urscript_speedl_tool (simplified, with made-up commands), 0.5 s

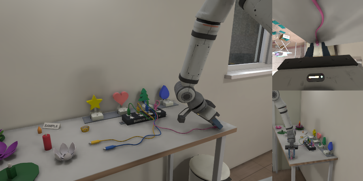R 333 320 648, 69 70 17, -24 -1 97, 27. Camera 339, -1 25 97, 100 2 0

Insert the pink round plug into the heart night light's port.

speedl(in_tool([0.004, 0.001, 0.004, 0.00, 0.00, 0.00]), a=5)
rq_move(193)
